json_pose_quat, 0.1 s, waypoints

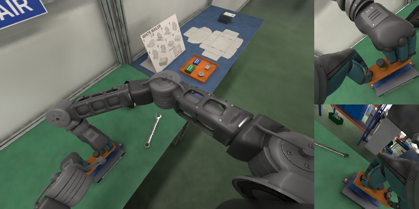R 485 -54 121, -1 0 -100, -100 -9 0, 11, tips 15 28 124, 16 65 125, 6 44 74, -10 40 66. L 485 54 121, 0 1 -100, -100 -1 0, 10, tips 15 -29 125, 15 -65 126, 6 -43 74, -10 -40 66. Base. Camera 204 -55 701, 35 -43 -83, -78 -63 0
{"right": {"position": [0.485, -0.054, 0.121], "rotation": [0.000, -0.738, 0.675, 0.004], "gripper": 0.011, "thumb": [0.015, 0.028, 0.124], "index": [0.016, 0.065, 0.125], "middle": [0.006, 0.044, 0.074], "ring": [-0.010, 0.040, 0.066]}, "left": {"position": [0.485, 0.054, 0.121], "rotation": [0.003, -0.710, 0.704, 0.001], "gripper": 0.010, "thumb": [0.015, -0.029, 0.125], "index": [0.015, -0.065, 0.126], "middle": [0.006, -0.043, 0.074], "ring": [-0.010, -0.040, 0.066]}, "base": [0.000, 0.000, 0.000]}

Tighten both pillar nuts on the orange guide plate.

{"right": {"rotation": [-0.002, -0.734, 0.680, 0.000], "gripper": 0.007, "thumb": [0.015, 0.032, 0.124], "index": [0.016, 0.060, 0.125], "middle": [0.007, 0.042, 0.073], "ring": [-0.010, 0.040, 0.065]}, "left": {"position": [0.486, 0.055, 0.121], "rotation": [0.003, -0.706, 0.708, 0.001], "gripper": 0.005, "thumb": [0.014, -0.035, 0.125], "index": [0.015, -0.060, 0.126]}}
